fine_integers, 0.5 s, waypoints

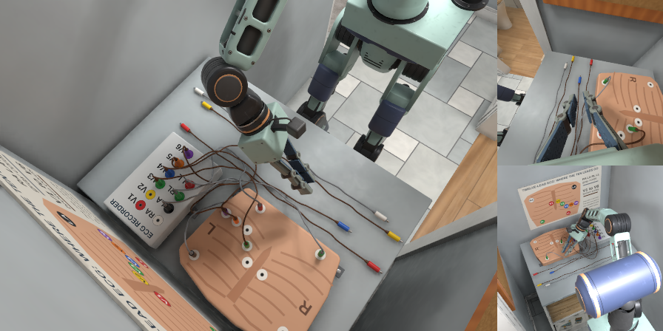R 556 82 151, -5 61 -79, 91 36 22, 18. Base. Camera 800 171 828, -28 -28 -92, -61 79 -5
55643,8199,15139,-14063,-22476,-7225,1752,0,0,0

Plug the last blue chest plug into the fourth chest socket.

55207,11656,5738,-15719,-16957,-8230,1752,11,7,0
